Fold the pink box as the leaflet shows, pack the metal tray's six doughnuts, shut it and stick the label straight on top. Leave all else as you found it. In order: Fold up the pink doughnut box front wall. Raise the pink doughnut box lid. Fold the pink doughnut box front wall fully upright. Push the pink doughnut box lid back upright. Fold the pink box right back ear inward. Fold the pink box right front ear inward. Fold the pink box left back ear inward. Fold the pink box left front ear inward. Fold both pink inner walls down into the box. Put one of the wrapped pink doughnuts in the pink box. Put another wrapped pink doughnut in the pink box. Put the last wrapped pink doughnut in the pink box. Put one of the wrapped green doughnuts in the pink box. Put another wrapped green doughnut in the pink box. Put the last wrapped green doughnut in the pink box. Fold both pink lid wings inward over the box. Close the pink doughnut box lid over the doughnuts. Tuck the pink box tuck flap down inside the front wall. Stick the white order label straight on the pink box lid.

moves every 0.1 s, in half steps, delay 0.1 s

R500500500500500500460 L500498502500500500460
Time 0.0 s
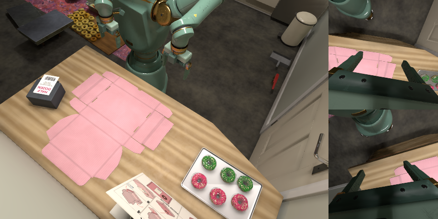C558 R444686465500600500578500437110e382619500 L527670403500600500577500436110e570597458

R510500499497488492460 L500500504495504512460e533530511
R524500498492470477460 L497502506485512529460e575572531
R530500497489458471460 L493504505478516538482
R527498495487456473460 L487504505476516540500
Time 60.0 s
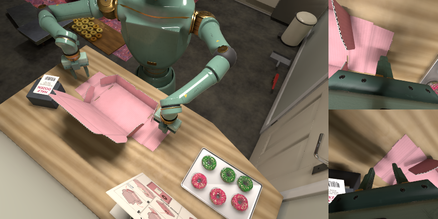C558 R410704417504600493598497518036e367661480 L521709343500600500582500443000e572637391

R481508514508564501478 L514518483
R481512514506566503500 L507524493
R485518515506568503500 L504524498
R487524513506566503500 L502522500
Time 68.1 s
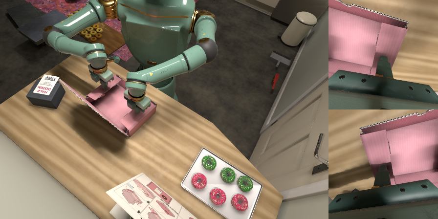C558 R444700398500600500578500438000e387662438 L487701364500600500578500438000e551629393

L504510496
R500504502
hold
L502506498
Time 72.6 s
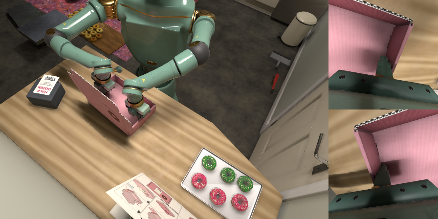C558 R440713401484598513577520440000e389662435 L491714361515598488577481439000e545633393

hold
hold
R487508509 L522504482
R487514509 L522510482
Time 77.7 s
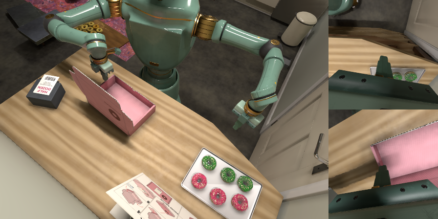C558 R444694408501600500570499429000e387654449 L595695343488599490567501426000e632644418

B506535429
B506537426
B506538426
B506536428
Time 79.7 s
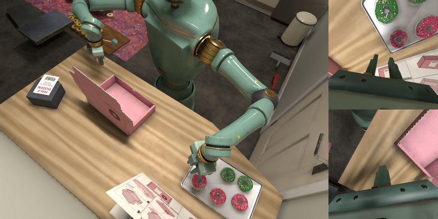C558 R436694432501600500527500404000e407654497 L545691298482598496522500402040e606645349

L553504467497504510540
L526532484498502504516
L509526495
hold
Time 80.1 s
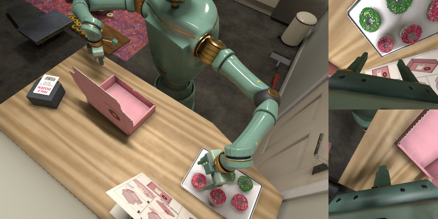C558 R436695432501600500527500404000e407654497 L554694292476597496519500402084e611647352

L500500500
hold
hold
hold
L502524500
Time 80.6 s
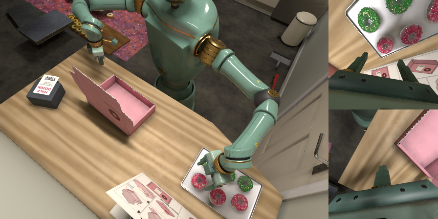C558 R436694432501600500527500404000e407654497 L554694292477597495520500402084e611648352

L504552500
L504566500
L504570498
L502564500
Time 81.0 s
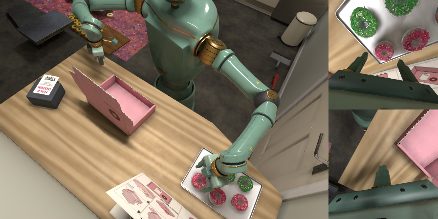C558 R436694432501600500527500404000e407654497 L555706292477597496520500402084e611649352

L502552500
L500528500
L500508502
hold
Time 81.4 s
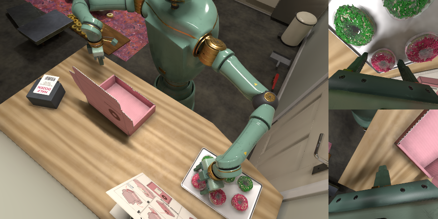C558 R436694432501600500527500404000e407654497 L555715291477597496520500402084e610650351

hold
hold
L502498500500500500497
hold
L500498500500500500497
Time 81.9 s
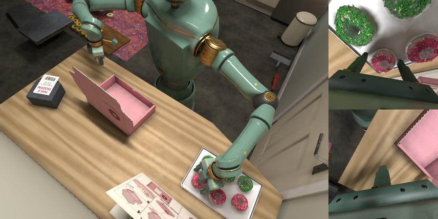C558 R436694432501600500527500404000e407654497 L555715291477597495520500402081e611650352

hold
L500500502500500500497
hold
L502500500500500500497
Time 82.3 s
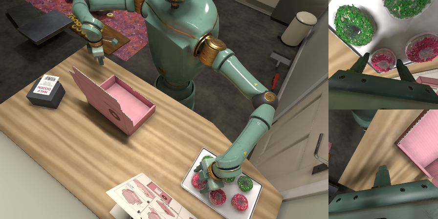C558 R436694432501600500527500404000e407654497 L555715291477597496520500402076e610650351

hold
L500498500500500500497
hold
L500498502498500500497
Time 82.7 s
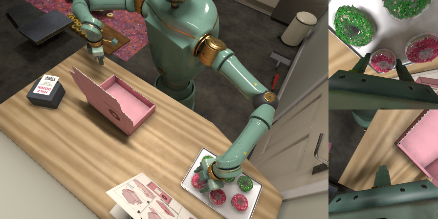C558 R436694432501600500527500404000e407654497 L555715291477597496520500402070e610650351

hold
L500498500500500502497
hold
hold
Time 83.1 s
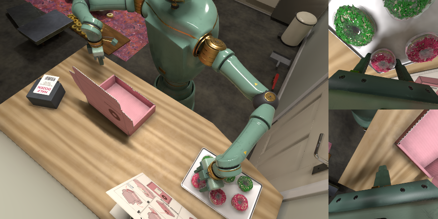C558 R436694432501600500527500404000e407654497 L555715291476597495520500402066e611650352

L502500502500500500497
hold
hold
L500498500500500500497
hold
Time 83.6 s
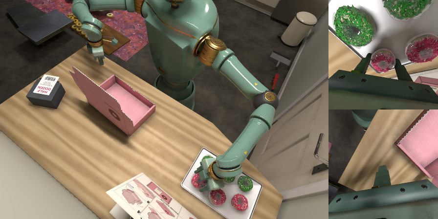C558 R436694432501600500527500404000e407654497 L555715291476597495520500402064e611651352

hold
L500500502500500500497
hold
L500482502
L500450500
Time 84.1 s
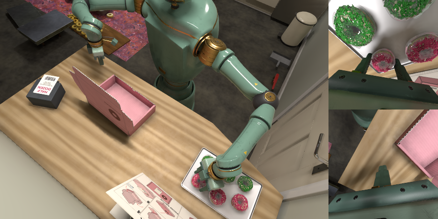C558 R436694432501600500527500404000e407654497 L555715291476597495520500402062e611651352

L489430513500496500497
L470430535502490500500
L448440559502484498500
L428456581502480498500
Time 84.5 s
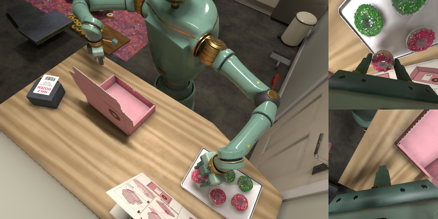C558 R436694432500600500527500404000e407654497 L552703295476597494523500403061e612650353

L412468596502480500497
L404474601502480500500
Re500498500 L402480603502480500500e462472476
L400482603502480500500e447460471
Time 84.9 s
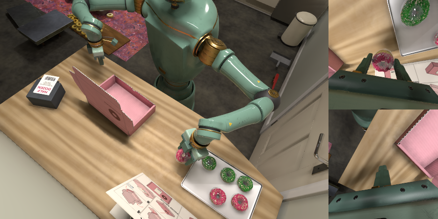C558 R436694432501600500527500404000e407654497 L531694317478597490540500408059e608646350

L398482599502480500500e429456467
L396488600502480500497e411448467
L394492598502478502500
L392494594502476502500
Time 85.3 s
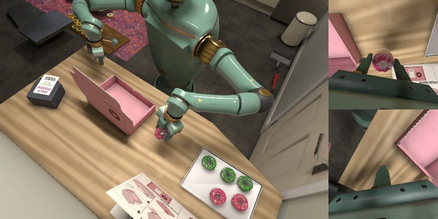C558 R436694432500600500527500404000e407654497 L509691339481597487554499416059e588635343

L391500592502476502500
L387506587502476502500
L394520576502474500500
L410540556500474502497
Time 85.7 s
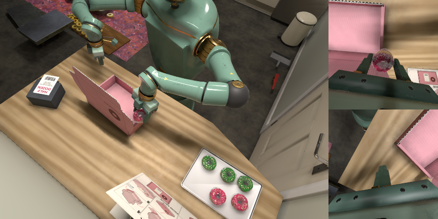C558 R436694432500600500527500404000e407654497 L487691356483597484568500426058e565627342

L439558530500480502500
L473570505
L495572491
L501562490
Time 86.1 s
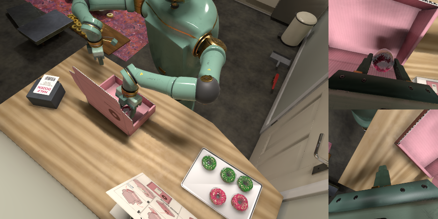C558 R436695432500600500527500404000e407654497 L474703363486597481577499437057e545629345

L501548494
L500534498
L502520500
L502508500
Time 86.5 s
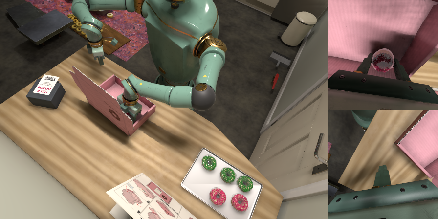C558 R436694432501600500527500404000e407654497 L474715361485597482577500436057e544636343

hold
hold
L500500500500500500517
hold
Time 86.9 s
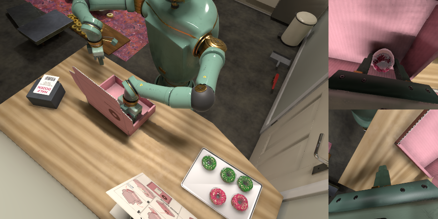C558 R436694432501600500527500404000e407654497 L474716361485597481577500436057e544637343

hold
hold
L502494502
L502470504
L501442508
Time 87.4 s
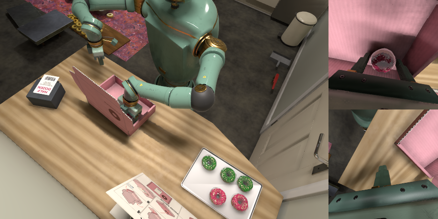C558 R436695432501600500527500404000e407654497 L474715361485597481577500436074e544636343

L501424512
L505418513500500500510
L529426493500508502500
L557440467499516506500
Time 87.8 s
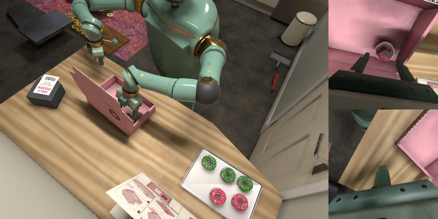C558 R436694432501600500527500404000e407654497 L474700363484597481577500436084e546627345

L584464442499520506500
L602484424498520504500
L609494414498518502500
L609498412498518500500
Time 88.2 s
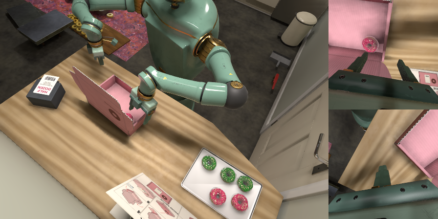C558 R436695432501600500527499404000e407654497 L494691349477596484566503425084e581633342

L609500412498518500500
L609500410498518498500
L607500408498516498500
L607500410500516498500
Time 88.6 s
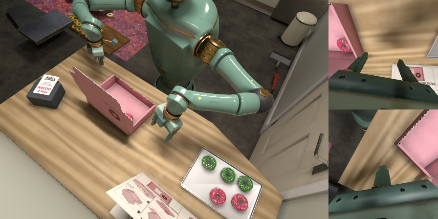C558 R436694432501600500527499404000e407654497 L514691332475596486556503417084e600641346

L607500408500518498500
L608500406498518498500
L606498406498518498500
L604496406498518498500
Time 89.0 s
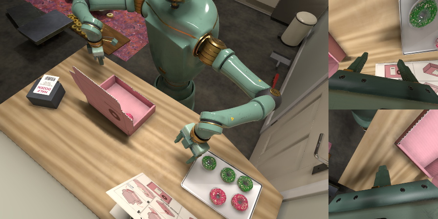C558 R436694432501600500527499404000e407654497 L537690312473596490545503411084e614648354

L604498406496518498500
L602498405496518496500
L593498409499518494500
Re500500498 L583502416497518494500e459476472
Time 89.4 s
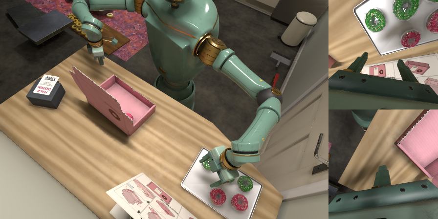C558 R436694432500600500527499404000e407654497 L559689291473596494531502405084e614649354

L558520441497514494500
L535530467497508494500
L517524486496504496500
hold
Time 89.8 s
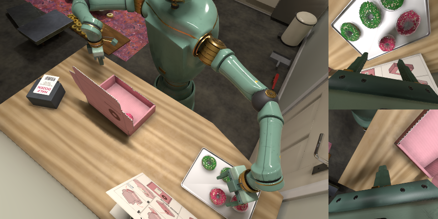C558 R436694432500600500527500404000e407654497 L572693278475597496520501402084e606645349

L502502500498500498500
hold
hold
hold
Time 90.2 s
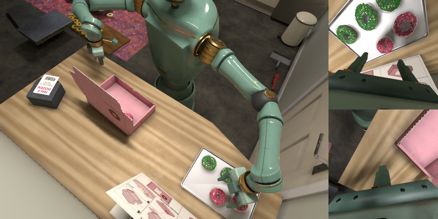C558 R436694432501600500527500404000e407654497 L573694277476597495519500402084e606646349

L502524502
L504550502
L504566500
L502570500
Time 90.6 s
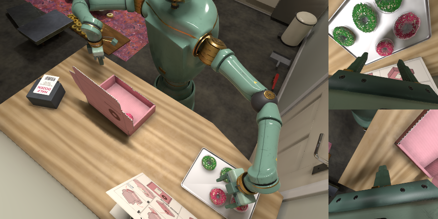C558 R436694432501600500527500404000e407654497 L573702277476597495519500402084e607648349

L500564502
L502552502
L502528500
L502508500
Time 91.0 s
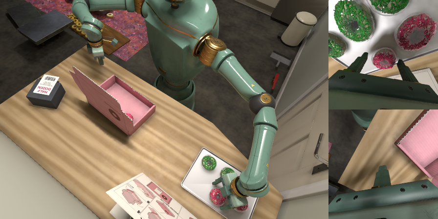C558 R436694432501600500527500404000e407654497 L573715277476597495519500402084e606650349

hold
hold
L500498500500500500497
hold
L500498502
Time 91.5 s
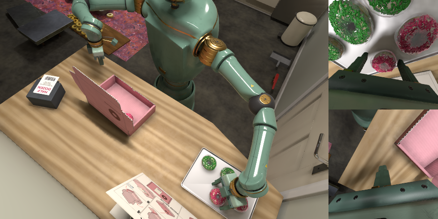C558 R436694432500600500527500404000e407654497 L573716277476597495520500402084e606650349

hold
hold
L500498500500500500497
hold
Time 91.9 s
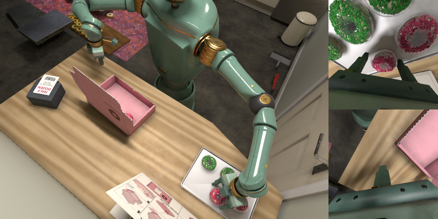C558 R436694432501600500527500404000e407654497 L573716277476597495519500402081e606650349

L502500500500500500497
L502500502
L500498502500500500497
hold
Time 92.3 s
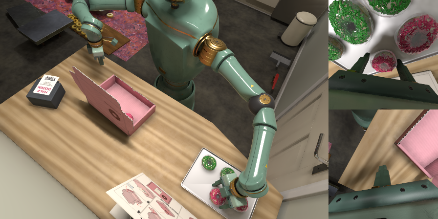C558 R436694432501600500527500404000e407654497 L573716277476597495519500402075e606650349

L500498500500500500497
hold
L502500500500500500497
hold
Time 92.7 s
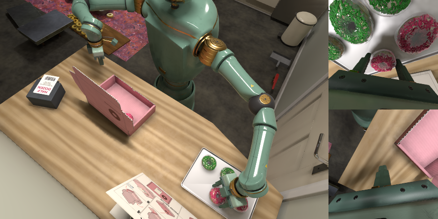C558 R436694432501600500527500404000e407654497 L573715277476597495519500402069e606650349

L500500502500500500497
hold
hold
L500500500500500500497
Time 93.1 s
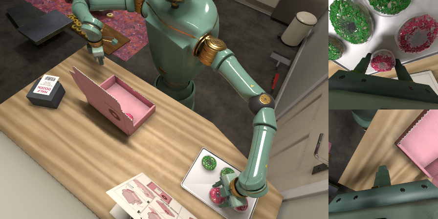C558 R436694432501600500527500404000e407654497 L573716277476597495519500402064e606650349

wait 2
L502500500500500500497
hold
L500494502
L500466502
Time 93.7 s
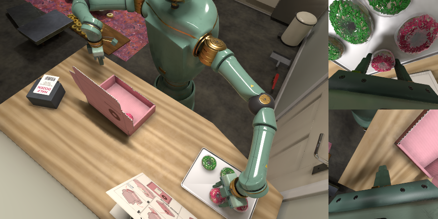C558 R436694432501600500527500404000e407654497 L573715277476597495519500402062e606650348

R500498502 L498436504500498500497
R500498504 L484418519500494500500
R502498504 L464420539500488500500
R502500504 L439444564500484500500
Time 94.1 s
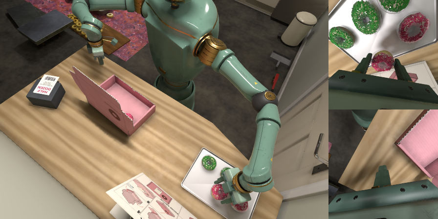C558 R436694432501600500527500404000e407654497 L569699281477597493525499403063e611648352

R500500504 L419470585502484500500
R500498504 L406486595502482502507
R500498504 L400492599502482502500
R500498504 L398494601504484500507
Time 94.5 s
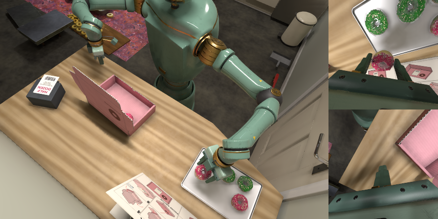C558 R436694433501600500527500404000e407654498 L550695301478597489538498407062e615650355

R500498504 L396494600504486500500
R500500504e500500500 L394492598502486502500e464478476
R502500504e500502502 L394490598502486502507
R502498504 L394488598502486502500
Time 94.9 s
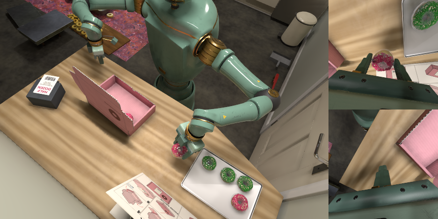C558 R436694433500600500527500404000e407654498 L530694320479597487547499412060e611647352

R500498504 L394490598502486500500
R500498504 L394488596502486500507
L392488596502488502500e388444473
R502498504 L392488596502488502500e375440484
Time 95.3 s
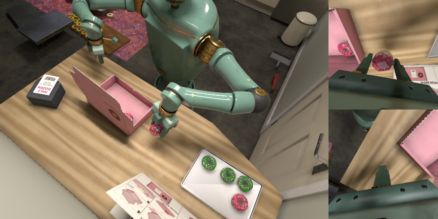C558 R436694434500600500527500404000e407654499 L504691343481597485558499418059e586634343

L392486594502486500507
R500500504 L390486594504486502500
R500498504 L390486594504488502500
R502498504 L391490592502488502507
